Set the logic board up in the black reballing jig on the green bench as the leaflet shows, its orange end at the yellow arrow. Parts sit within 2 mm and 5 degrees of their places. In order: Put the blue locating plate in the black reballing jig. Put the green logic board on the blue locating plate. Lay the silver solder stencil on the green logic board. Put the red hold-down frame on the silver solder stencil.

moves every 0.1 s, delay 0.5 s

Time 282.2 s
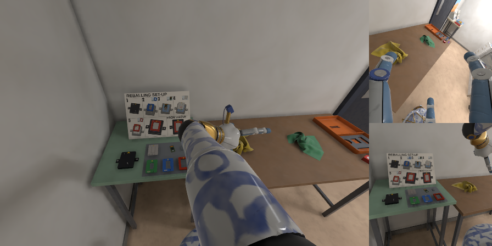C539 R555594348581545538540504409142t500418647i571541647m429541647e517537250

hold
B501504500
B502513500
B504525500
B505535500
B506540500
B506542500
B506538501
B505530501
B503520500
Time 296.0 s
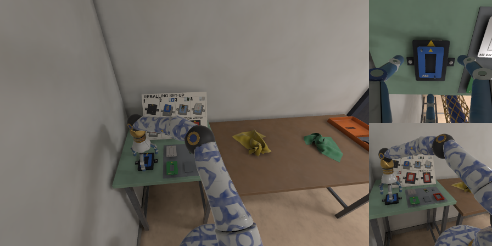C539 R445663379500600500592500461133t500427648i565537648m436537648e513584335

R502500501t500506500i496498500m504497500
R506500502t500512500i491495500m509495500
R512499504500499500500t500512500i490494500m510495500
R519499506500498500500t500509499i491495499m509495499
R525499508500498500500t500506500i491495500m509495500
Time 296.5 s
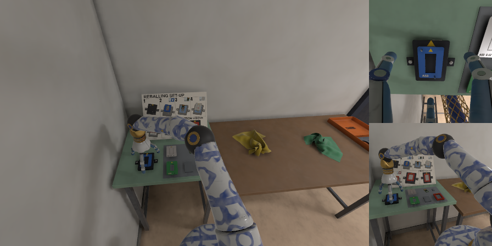C539 R445663379500600500592500461142t500418647i571541647m429541647e513584335

R528500510500498500500t500505500i490495500m509494500
R530500510500497500500t500505500i490494500m510494500
R531500510t500506500i490494500m510494500
R531499511500498499500t500507500i490494500m510495500
R531499511500497499500t500508500i490494499m510494500
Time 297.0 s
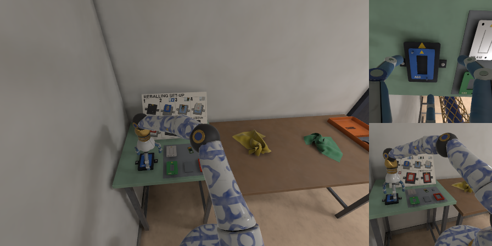C539 R453663382499600500593501463117t500433647i557533647m443533647e519582336

R531500510499497500500t500509500i490494495m510494496
R531500511499498500500t500509500i490494491m510494492
R531500511500498499500t500509500i489494487m510494488
R531500510500497499500t500509498i491495491m510495490
R531499510500497500500t500511492i496498494m504498494
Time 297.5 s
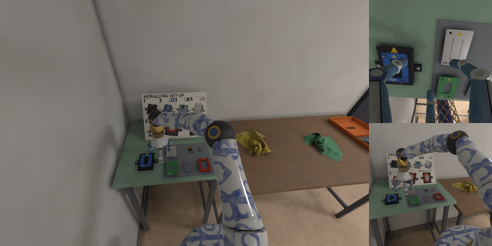C539 R470663388500600500595500468087t500443647i542524647m457525647e531580337

R531500511500498500500t500512488i498499498m503498497
R531501511500498500500t500512489
R531502511500498499500t500507498i497498499m502498498
R530504510500498499500t500497503i499500500m501500500
R527507509500498500500t500499499
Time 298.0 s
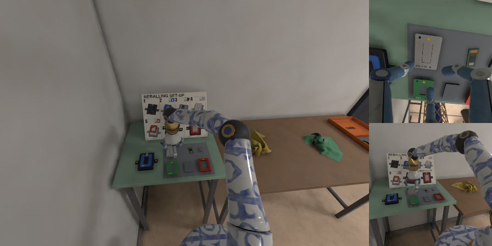C539 R487663394500600500596500472054t500458644i527516633m473516634e541579337

R524508508500498500500t500502496
R519508507t500502498i498499500m503498499
R513506505500499500500t500500499i501500500m500499500
R508504503t500500499i499499500m501499499
R504502501t500502498i501500500m499501500
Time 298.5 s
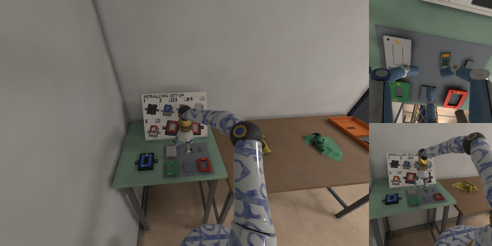C539 R503665400500600500597500476046t500466637i525515632m474515632e550581337

hold
hold
hold
hold
hold
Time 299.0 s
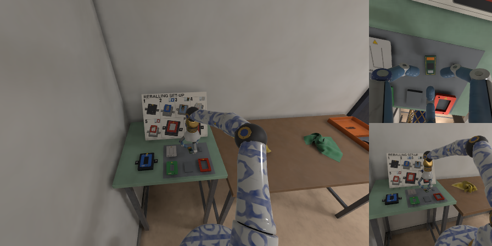C539 R509668402500600499598500478043t500469633i525515632m475514632e553583337

R500501500
R500504500
R499508499
R499511499
R500513499
R500513499
R500510500
R500507500
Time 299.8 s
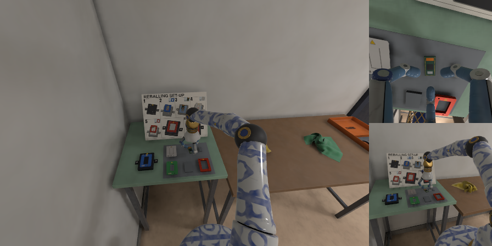C539 R509670402500600499598500478043t500470632i525515632m475515632e553584337

R500504500
Ri501500501
Rt500504500i498499501m501499501
Rt500509500i493496501m506496501
Rt500512501i490494501m509494501
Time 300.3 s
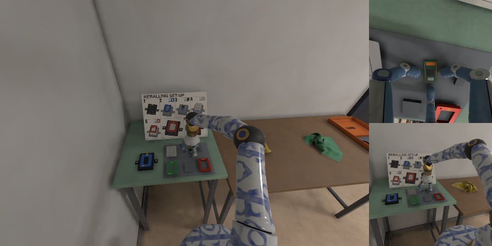C539 R509676402500600499597500478043t500470632i525515632m475515632e553587338

Rt500499500i499500500m501500500
Rt500500498i498499498m502499498
Rt500502497i496497496m504498496
Rt500505499i495496498m505497498
Rt500504499
Ri495496498
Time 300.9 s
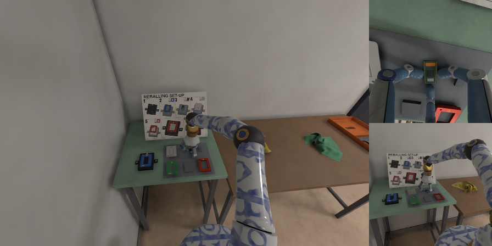C538 R509676402500600500597500478028t500479633i520512633m481511633e553587339

hold
hold
R500495500
R500488499
R498481499t500502499i497498499m501499500
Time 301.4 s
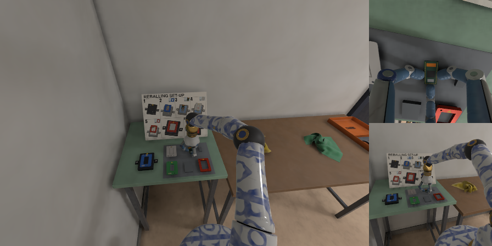C539 R509676402500600500597500478027t500478632i519511632m482511631e553587339

R495477498499501500500
R486480495m502500499
R475485492498502501500
R464492489497503502500
R457498486496503502500
R453500484496503502500
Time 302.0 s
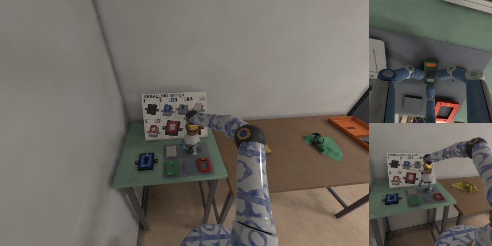C539 R508670402500600499597500478027t500478632i518512632m482510631e553583337

R452500484496503503500
R452500483496503503500i498497498
R451500483496503503500
R451499484496504503500
R452500484497504503500
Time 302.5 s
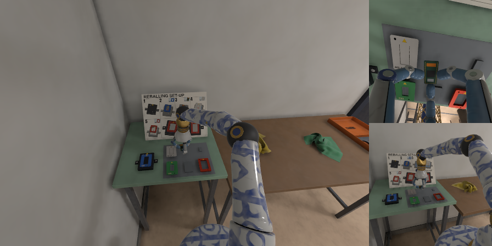C539 R491665395497600494596501473027t500478632i518512632m482511631e543583338

R455503485497503503500
R460504486497503503500
R467506488498502503500
R475506491498502502500
R484504495
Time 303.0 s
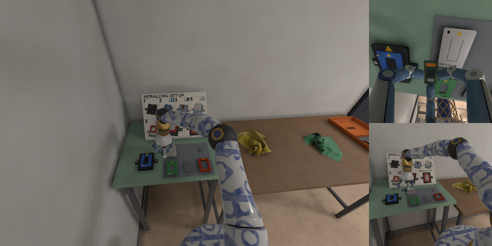C539 R464665386492599487594503467027t500478632i519511632m482511631e527588340

R491502498
R497501499500500501500
hold
hold
hold
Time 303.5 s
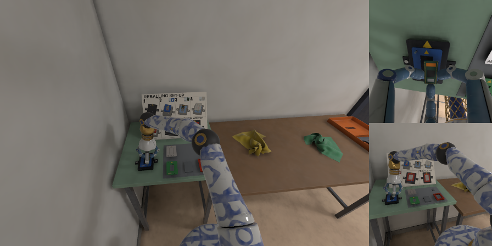C539 R446667379488598482593505462027t500478632i519511632m482511631e516593340

hold
hold
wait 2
R501502500499500500500
R501504500498500501500m500499499
R500505500
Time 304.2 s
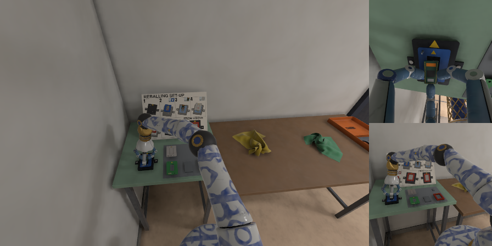C539 R444668379487598482592506462027t500478632i519511632m482511631e516593340

R500505500499500500500
R500504499
R500504500
hold
R501501501
R501500502
R502500502
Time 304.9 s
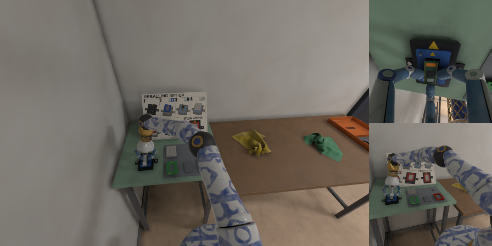C539 R444670379486597480592505462027t500478632i519511632m482510631e516596341

R501501501501500497500
R500502500503501494500
R498502500503501492500t500503498i499497500m501500501
R498502500503500492500
Rt500504497i498497499m502499499
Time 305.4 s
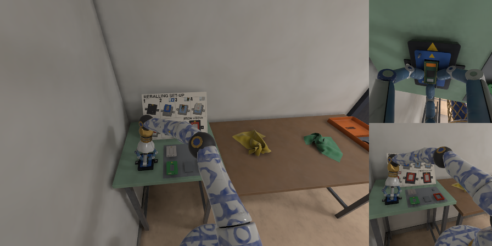C539 R445671379487597480592505462027t500478632i518511631m482510631e516596341

Ri498496499m503499498
Rt500505497i497495498m503498498
hold
Rt500503498i498497499m502499499
Rt500501500i499499500m501500500
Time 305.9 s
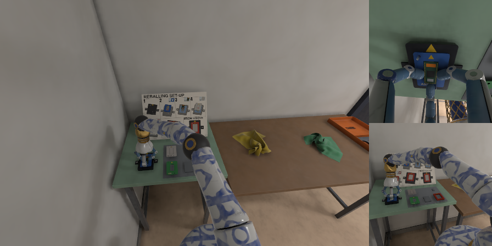C538 R445672380497599485592496462027t500478632i518511631m482510632e509596339

Rt500499500i501500500m499500500
Rt500498500i501501500m499501500
Rt500498500i502501500m498501500
Rt500497500i503502501m497502500
Rt500496500i505503501m496502500
Rt500496500i505503501
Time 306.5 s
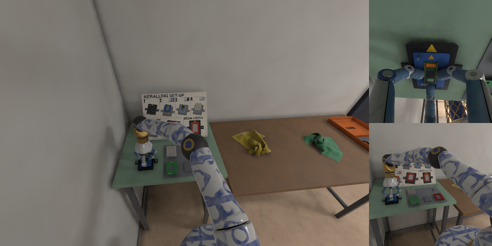C539 R445672380498599485592496462027t500478632i518511631m482511632e509596339

Ri505503501
Rt500499500i505502501
R500500500t500498500i506502502m499501500
R500496500t500494503i512506507m493504504
R501491500t500491508i517509513m488507511
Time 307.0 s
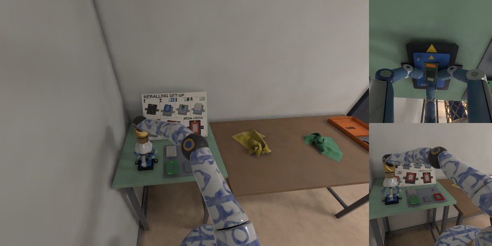C539 R445672380498599485592496462035t500474632i520513630m478513631e509596339

R501486500t500485514i520510515m486508514
R503483501t500488511i518509512m489507510
R512485506501500499500t500492506i512506507
R523488512503500499500t500495502i498499501
R535492518504501499500t500499500i493497499e524484501
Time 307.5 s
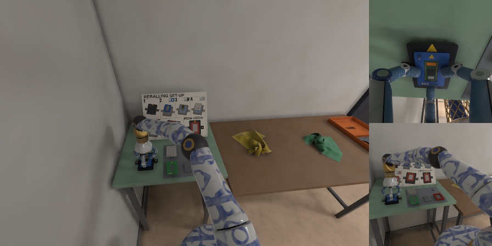C539 R445670380498599485592496462052t500466635i531518636m471517636e509595338

R544497523505501499500e530485502
R548501525505501499500i496498499e532488501
R547503524505501499500
R540506521505501499500
R532508517504500499500
